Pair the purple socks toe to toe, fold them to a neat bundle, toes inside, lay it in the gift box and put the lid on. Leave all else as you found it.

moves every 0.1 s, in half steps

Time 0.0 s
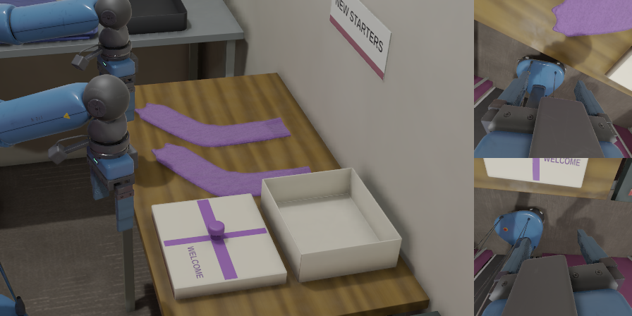C533 R455718534500600500551500414094e382684556 L445723632500600500552500414094e366675643

hold
B501500499
B505500498
L500500500 B510500496
B515499494
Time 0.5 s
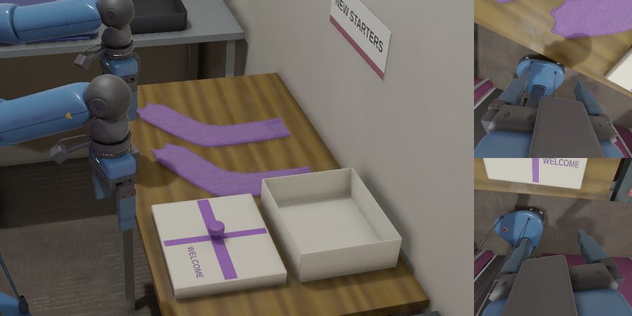C533 R457718534500600500551500414094e384684556 L447723633500600500551500414094e369675644

B519499492
B524499490
B528498489
B530498487
B533498486
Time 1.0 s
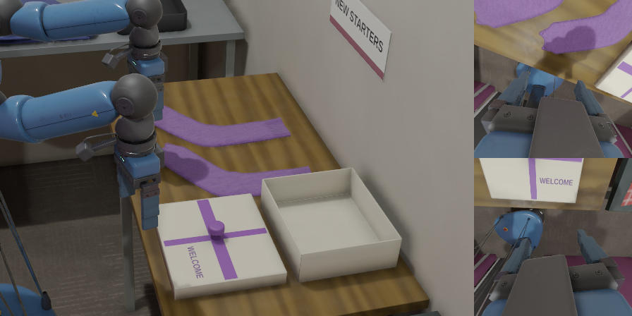C533 R468718536500600500547500412094e395684561 L463723635500600500547500412094e383675649

B535498485
B537498485
B537498484
B538498483
B538498484
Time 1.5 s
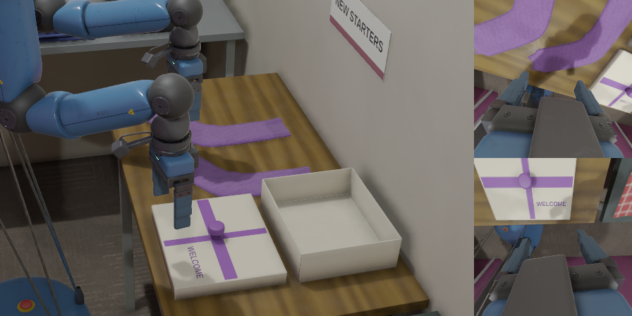C533 R483718537500600500541500409094e411684567 L484723637500600500542500409094e404675655

B537498485
B536498485
B534498485
B531498487
B527498489
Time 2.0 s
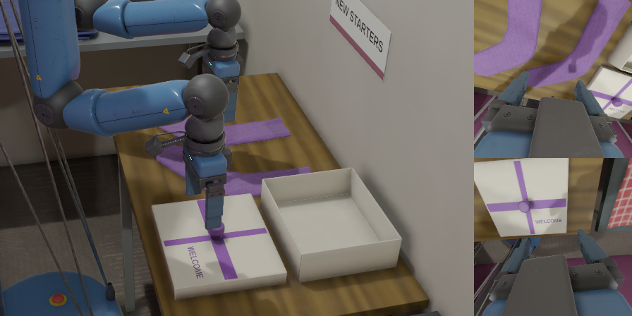C533 R497718538500600500536500407094e427684571 L503723637500600500537500407094e425675660

B524499490
B520499491
B516499493
B511499495
B506500497
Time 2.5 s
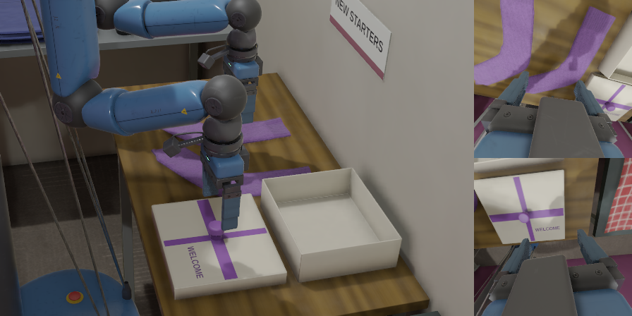C533 R503718538500600500534500406094e435684573 L512723637500600500534500406094e437675662

hold
hold
R509500523500488500495 L476498502500494500491
R525504548500476500489 L455502507500486500474
R534506564500470500500 L435506514500480500500
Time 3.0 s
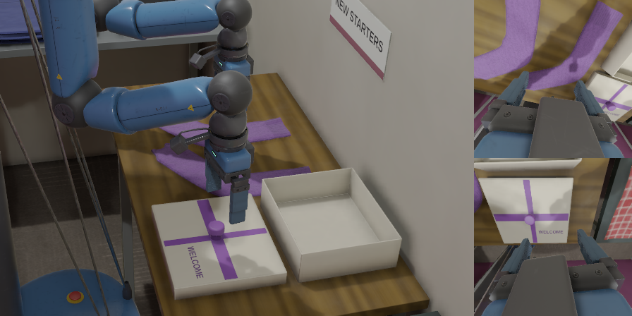C533 R506719545500600500545500410094e436684573 L505723637500600500541500409094e433677663

R537506571500466500482 L421506517500474500460
R537506573500464500500 L411506516500472500460
R537504573502464500494 L409506516500472500460
R537504571502464498500 L411504516500472500469
R537506571502464498493 L413504514500474502475
